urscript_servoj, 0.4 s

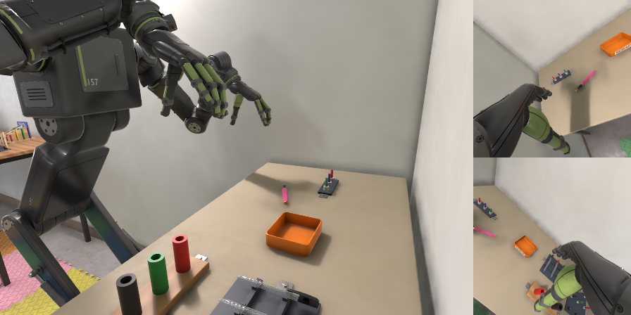R joints 70 45 -55 124 -127 100 -117, 465 -162 1041, 0 0 -100, 100 0 0, 96, tips 15 -12 123, 21 106 124, 4 106 125, -13 107 122, -28 104 102. L joints 22 32 -8 131 30 -107 27, 434 256 955, 0 0 -100, -100 0 0, 96, tips 15 12 123, 21 -106 124, 4 -106 125, -13 -107 122, -28 -104 102. Torso joints 418. Base. Camera 716 -595 1087, -35 90 -27, 93 35 -4
servoj([1.2281, 0.7886, -0.9644, 2.1576, -2.2087, 1.7532, -2.0442]) # right
rq_move(0) # right
set_thumb([0.015, -0.012, 0.123]) # right
set_index([0.021, 0.106, 0.124]) # right
set_middle([0.004, 0.106, 0.125]) # right
set_ring([-0.013, 0.107, 0.122]) # right
set_little([-0.028, 0.104, 0.102]) # right
servoj([0.3927, 0.5625, -0.1324, 2.2783, 0.5242, -1.8672, 0.4671]) # left
rq_move(0) # left
set_thumb([0.015, 0.012, 0.123]) # left
set_index([0.021, -0.106, 0.124]) # left
set_middle([0.004, -0.106, 0.125]) # left
set_ring([-0.013, -0.107, 0.122]) # left
set_little([-0.028, -0.104, 0.102]) # left
set_torso([0.418])
set_base([0.000, 0.000, 0.0000])

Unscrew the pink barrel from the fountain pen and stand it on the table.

servoj([1.2392, 0.7631, -0.9733, 2.1575, -2.2147, 1.7734, -2.0294]) # right
servoj([0.3748, 0.5735, -0.1069, 2.2756, 0.5395, -1.8526, 0.4557]) # left
set_base([-0.001, -0.055, -0.1404])
